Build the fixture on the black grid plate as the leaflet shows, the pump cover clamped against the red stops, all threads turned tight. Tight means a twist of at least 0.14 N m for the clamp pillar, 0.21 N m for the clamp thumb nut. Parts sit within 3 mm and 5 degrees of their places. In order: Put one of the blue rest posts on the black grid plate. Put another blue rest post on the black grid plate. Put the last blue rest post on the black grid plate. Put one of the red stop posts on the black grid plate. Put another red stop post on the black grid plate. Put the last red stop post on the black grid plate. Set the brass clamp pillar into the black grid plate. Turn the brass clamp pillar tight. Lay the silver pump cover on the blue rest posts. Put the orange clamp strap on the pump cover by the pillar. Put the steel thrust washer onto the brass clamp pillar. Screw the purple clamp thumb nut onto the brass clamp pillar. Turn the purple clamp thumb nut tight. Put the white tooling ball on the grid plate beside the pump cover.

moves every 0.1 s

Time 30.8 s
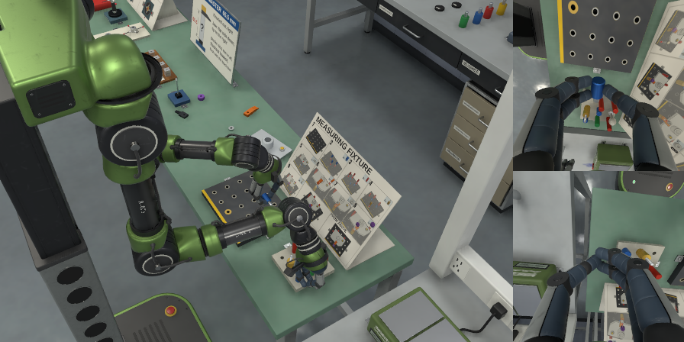C547 R536804438500600500433500574000t500495645i512504646m488504646e442748424 L509800509500600500583500556013t500514645i512483646m488484646e410745516

R498478501
R498485501
hold
R499497500
hold
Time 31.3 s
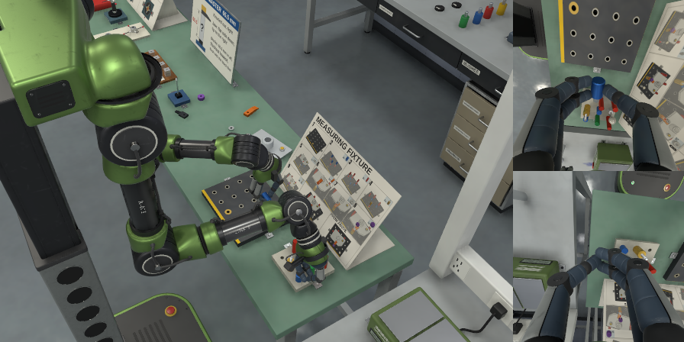C547 R536799438500600500433500574000t500495645i512504646m488504646e442748424 L509799509500600500583500556013t500514645i512483646m488484646e410745516

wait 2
R499501500 L498501500
R499506500e501507500 L498506500m500514494e500507500
R499513500e501514500 L498513500e500514500
R499518500e501520500 L499518500e500520500
R499517500e501519500 L499517500e500519500
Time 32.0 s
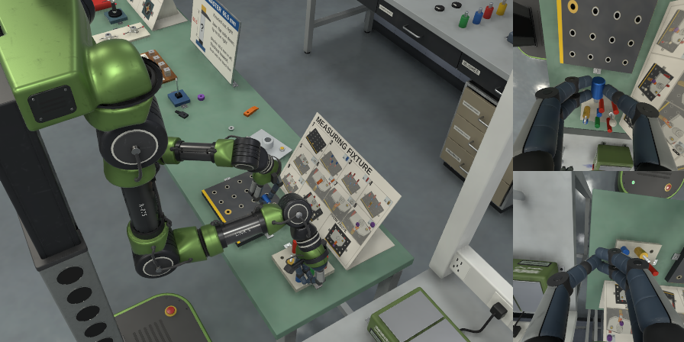C547 R536802438500600500433500574000t500495645i512504646m488504646e442751424 L509802509500600500583500556013t500514645i512483646m488485646e409748516

hold
hold
hold
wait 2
L499500501
hold
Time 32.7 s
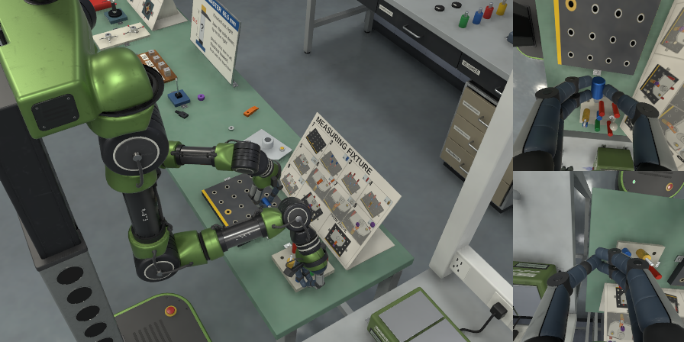C547 R536805438500600500433500574000t500495645i512504646m488504646e442754424 L509805509500600500583500556013t500514645i512483646m488485646e410751516

hold
L496504500497497500500
L493508499493494501500
L489513498488489503500
L487515497485486504500
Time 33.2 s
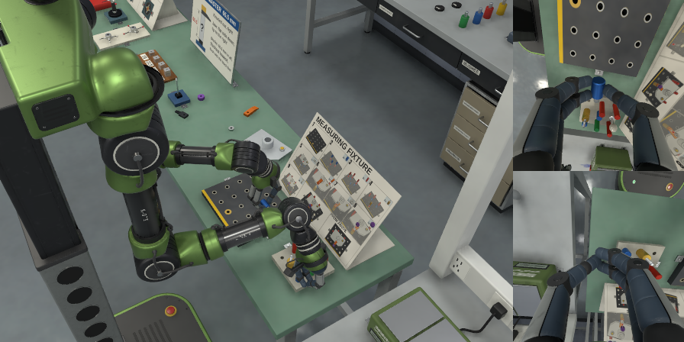C547 R536805438500600500433500574000t500495645i512504646m488504646e442754424 L508807509499600494580504560013t500514645i512483646m488485646e409751517

L485516497483484504500
L485516497482483504500
L485515496482482505500
L486514496482482505500
L487513496482482505500
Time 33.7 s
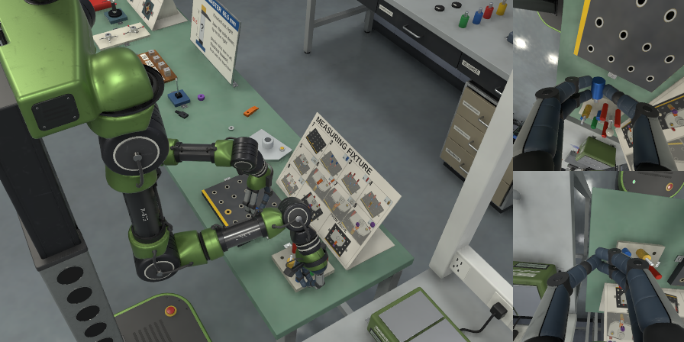C547 R536805438500600500433500574000t500495645i512504646m488504646e442754424 L502813507497596471564524573013t500514645i512483646m488485646e407752518

L487511496482482505500
L488509496482481505500
L488508496483481506500
L489507496483481506500
L490506496483481506500
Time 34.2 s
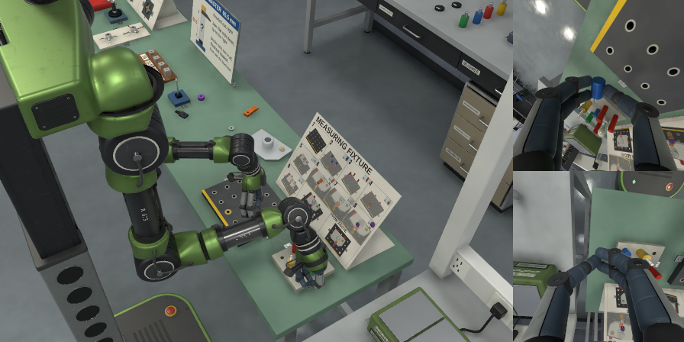C547 R536805438500600500433500574000t500495645i512504646m488504646e442754424 L498817504501586449542546578013t500514645i512483646m488485646e404752520

L491505497483480506500
L491504497484480506500
L492503498484480506500
L493502498484480506500
L493501499484480507500
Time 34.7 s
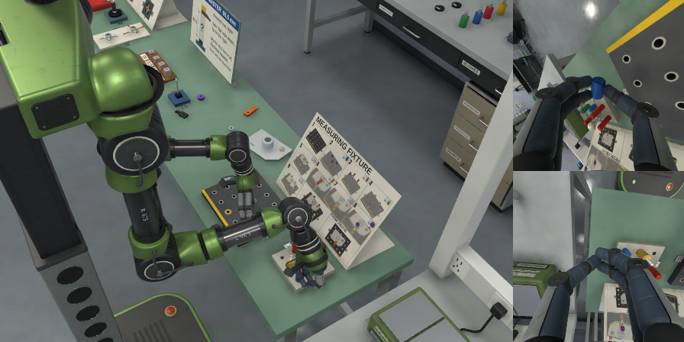C547 R536805438500600500433500574000t500495645i512504646m488504646e442754424 L496818503511573433518565574013t500514645i512483646m488485646e401753521

L494501500484480507500
L494500501484480507500
L495499501484480507500
L496498502483480507500
L496498502483480508500
